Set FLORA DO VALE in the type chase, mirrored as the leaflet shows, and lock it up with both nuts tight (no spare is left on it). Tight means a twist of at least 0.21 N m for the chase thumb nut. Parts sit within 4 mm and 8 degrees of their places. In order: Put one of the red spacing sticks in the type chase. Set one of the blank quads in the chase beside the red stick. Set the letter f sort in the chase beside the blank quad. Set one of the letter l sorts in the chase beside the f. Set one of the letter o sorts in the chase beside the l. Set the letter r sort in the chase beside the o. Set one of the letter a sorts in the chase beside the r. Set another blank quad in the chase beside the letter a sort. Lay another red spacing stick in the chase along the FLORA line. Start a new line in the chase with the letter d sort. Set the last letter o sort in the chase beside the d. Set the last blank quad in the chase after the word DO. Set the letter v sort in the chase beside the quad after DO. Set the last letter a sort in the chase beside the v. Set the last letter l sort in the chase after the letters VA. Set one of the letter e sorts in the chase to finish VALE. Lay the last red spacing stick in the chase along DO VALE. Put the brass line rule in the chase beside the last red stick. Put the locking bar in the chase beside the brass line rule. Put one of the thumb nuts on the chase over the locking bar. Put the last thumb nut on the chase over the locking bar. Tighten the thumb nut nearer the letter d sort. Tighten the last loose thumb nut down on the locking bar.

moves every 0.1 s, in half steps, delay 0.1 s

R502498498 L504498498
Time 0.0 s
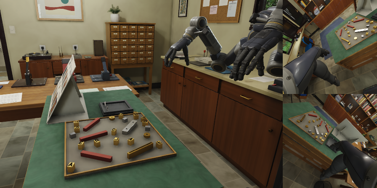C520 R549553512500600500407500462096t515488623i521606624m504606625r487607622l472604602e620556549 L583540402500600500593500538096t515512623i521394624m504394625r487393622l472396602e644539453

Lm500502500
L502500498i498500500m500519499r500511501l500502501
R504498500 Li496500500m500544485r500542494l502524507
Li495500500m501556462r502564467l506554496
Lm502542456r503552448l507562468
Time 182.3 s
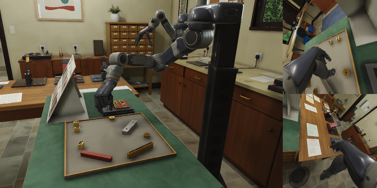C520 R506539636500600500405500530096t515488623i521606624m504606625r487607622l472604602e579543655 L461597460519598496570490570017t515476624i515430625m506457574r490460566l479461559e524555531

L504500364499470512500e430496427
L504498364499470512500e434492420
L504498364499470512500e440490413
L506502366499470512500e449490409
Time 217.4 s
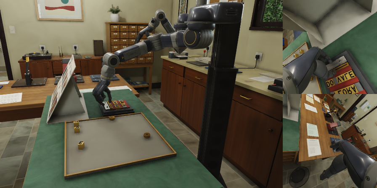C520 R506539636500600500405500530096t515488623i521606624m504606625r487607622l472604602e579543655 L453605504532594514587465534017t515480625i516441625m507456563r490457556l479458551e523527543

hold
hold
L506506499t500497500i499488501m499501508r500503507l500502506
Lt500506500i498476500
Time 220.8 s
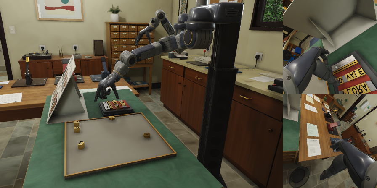C520 R506539636500600500405500530096t515488623i521606624m504606625r487607622l472604602e578543655 L456597497500600500593500536083t515512623i521395624m505432618r490459566l479461559e541530551

Lm501477502
Lm501490499
hold
Le508518500
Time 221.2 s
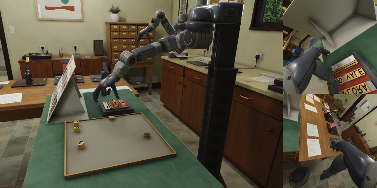C520 R506539636500600500405500530096t515488623i521606624m504606625r487607622l472604602e578543655 L456597497500600500593500536096t515512623i523395625m506397625r490459566l479461559e541530551

Le518556492
Le526584483
Le524588475
Le522586468
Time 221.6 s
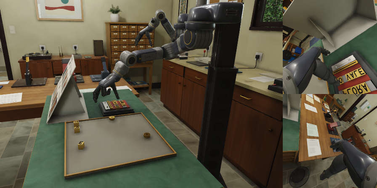C520 R506539636500600500405500530096t515488623i521606624m504606625r487607622l472604602e578543655 L456597497500600500593500536096t515512623i523395625m506394625r490459566l479461559e544541549

Le519584461
Le514580454
Le511576449
Le508570444
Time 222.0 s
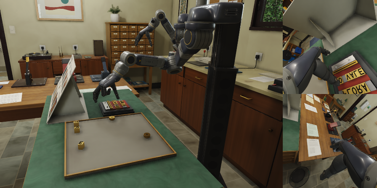C520 R506539636500600500405500530096t515488623i521606624m504606625r487607622l472604602e578543655 L456597497500600500593500536096t515512623i523395625m506394625r490459566l479461559e549559540

Le505564440
Le502558437
Le498552436
Le496544438
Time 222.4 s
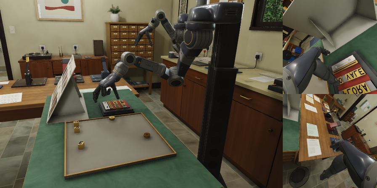C520 R506539636500600500405500530096t515488623i521606624m504606625r487607622l472604602e578543655 L456597497500600500593500536096t515512623i523395625m506394625r490459566l479461559e550574527

Le496538438
Le493532439
Le492526445
Le491522449
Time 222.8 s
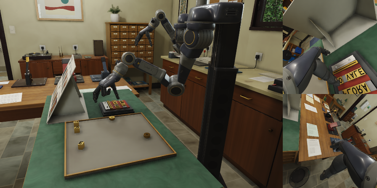C520 R506539636500600500405500530096t515488623i521606624m504606625r487607622l472604602e579543655 L456597497500600500593500536096t515512623i523395625m506394625r490459566l479461559e549582513

L502498498e491518451
Le490514453
Le491510457
Le491508459
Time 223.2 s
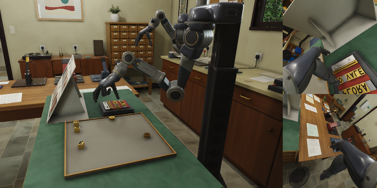C520 R506539636500600500405500530096t515488623i521606624m504606625r487607622l472604602e579543655 L456597497500600500593500536096t515512623i523395625m506394625r490459566l479461559e547587502

Le490508461
Le489506465
Le491504467
hold
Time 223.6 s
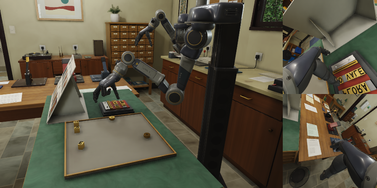C520 R506539636500600500405500530096t515488623i521606624m504606625r487607622l472604602e579543655 L456597497500600500593500536096t515512623i523395625m506394625r490459566l479461559e545588493

hold
L503500497t500499500i500501500m500502500
L505500487500502500500t500491501i500510500m500510500
L510498472500508500500t500486501i501512500m500513500
